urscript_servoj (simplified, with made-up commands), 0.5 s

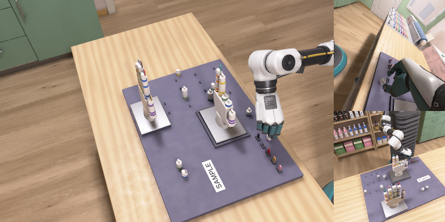R joints 23 29 81 62 -91 -65, 483 -328 911, 0 1 -100, 41 91 1, 14, tips 15 27 125, 15 67 126, 6 43 74, -10 40 66, -21 39 59. Torso joints 451. Base. Camera 1010 107 1783, -25 -60 -76, -87 49 -9
servoj([0.4024, 0.5002, 1.4188, 1.0838, -1.5889, -1.1371])
rq_move(218)
set_thumb([0.015, 0.027, 0.125])
set_index([0.015, 0.067, 0.126])
set_middle([0.006, 0.043, 0.074])
set_ring([-0.010, 0.040, 0.066])
set_little([-0.021, 0.039, 0.059])
set_torso([0.451])
set_base([0.000, 0.000, 0.0000])

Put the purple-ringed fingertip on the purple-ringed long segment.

servoj([0.4049, 0.4884, 1.3960, 1.0676, -1.5872, -1.1732])
rq_move(219)
set_thumb([0.016, 0.027, 0.125])
set_index([0.015, 0.068, 0.126])
set_middle([0.006, 0.044, 0.073])
set_base([0.000, 0.000, -0.0003])
